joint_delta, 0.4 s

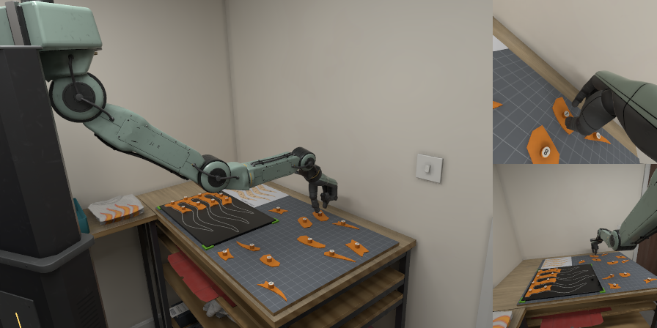R joints 39 44 48 9 -55 -15, 712 -450 56, 2 -1 -100, 89 -45 2, 15, tips 19 32 148, 21 80 150, 8 53 89, -13 48 80. Torso joints 695. Base. Camera -531 -688 628, 88 38 -29, 38 -92 -7

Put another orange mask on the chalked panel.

R498498499498506502501t500500500i500500500m500500499r500500500 B500500500
